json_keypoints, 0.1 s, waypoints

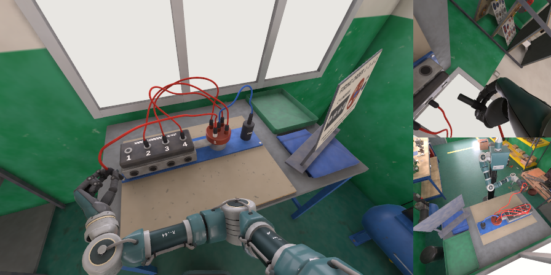R 381 290 247, 99 -11 1, 11 99 -5, 13, tips 14 32 124, 23 60 125, 7 61 126, -10 43 56, -22 42 51. Base. Camera 131 0 682, 67 0 -74, -1 -100 0
{"arm": {"points": [261.5, 303.4, 245.9, 378.9, 273.2, 248.3, 382.7, 306.3, 246.6], "thumb": [14.3, 32.0, 124.2], "index": [23.3, 59.9, 125.3], "middle": [6.8, 60.9, 125.6], "ring": [-10.1, 43.1, 55.8], "little": [-21.9, 41.7, 51.0]}, "base": [0.0, 0.0, 0.000]}

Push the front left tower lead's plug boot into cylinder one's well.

{"arm": {"points": [291.8, 313.6, 261.4, 410.0, 291.4, 266.8, 412.1, 311.2, 265.7], "thumb": [16.3, 50.3, 118.2], "index": [21.9, 49.9, 122.2], "middle": [6.1, 52.6, 122.2], "ring": [-10.0, 42.7, 55.7], "little": [-21.3, 40.9, 51.8]}, "base": [-0.2, -0.1, 0.000]}
